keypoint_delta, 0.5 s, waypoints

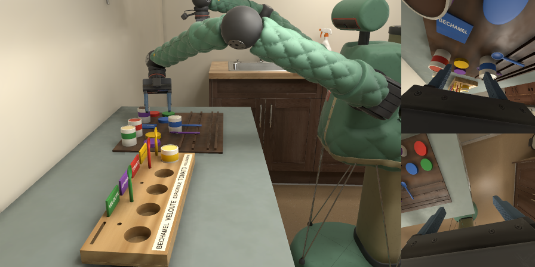R 6 135 1604, 0 100 0, 7 0 100, 110. L -168 338 1237, 6 80 -59, 100 0 9, 74. Base. Camera 429, 0 34 94, 100 1 0

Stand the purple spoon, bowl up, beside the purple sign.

R500500500 L479447464483505528608505514 B500500500
